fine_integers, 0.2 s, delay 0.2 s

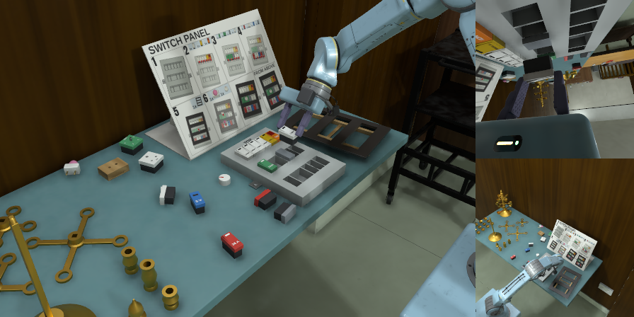R 575 -11 927, -2 63 -78, -100 -3 0, 43. Camera 52 750 1475, 57 -60 -57, -73 -69 0
57497,-1078,92686,-18559,18112,6568,4334

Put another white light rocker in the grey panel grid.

57578,-2603,90894,-17778,17665,7255,3268
